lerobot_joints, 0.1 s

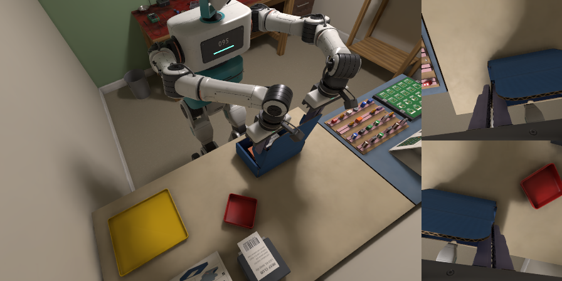R joints 106 11 -103 49 -67 100 -146, 564 -119 194, -14 0 -99, 5 -100 -1, 3. L joints 100 9 -87 47 -81 106 -143, 564 104 193, -13 0 -99, -4 -100 1, 6. Torso joints 340. Base. Camera 868 -418 824, -55 22 -80, 50 86 -10
{"right_j1.pos": 106.2, "right_j2.pos": 11.2, "right_j3.pos": -102.7, "right_j4.pos": 48.9, "right_j5.pos": -67.2, "right_j6.pos": 99.6, "right_j7.pos": -145.6, "right_grip.pos": 2, "left_j1.pos": 99.6, "left_j2.pos": 9.5, "left_j3.pos": -86.8, "left_j4.pos": 47.3, "left_j5.pos": -81.2, "left_j6.pos": 105.7, "left_j7.pos": -143.0, "left_grip.pos": 4, "t1.pos": 339.7, "forward.pos": 0.0, "left.pos": 0.0, "turn_left.pos": 0.0}

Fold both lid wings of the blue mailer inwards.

{"right_j1.pos": 107.4, "right_j2.pos": 13.2, "right_j3.pos": -102.9, "right_j4.pos": 55.2, "right_j5.pos": -67.7, "right_j6.pos": 97.0, "right_j7.pos": -136.6, "right_grip.pos": 4, "left_j1.pos": 99.8, "left_j2.pos": 11.8, "left_j3.pos": -86.6, "left_j4.pos": 53.9, "left_j5.pos": -81.4, "left_j6.pos": 104.0, "left_j7.pos": -133.6, "left_grip.pos": 4, "t1.pos": 339.8, "forward.pos": -0.2, "left.pos": 0.0, "turn_left.pos": 0.0}
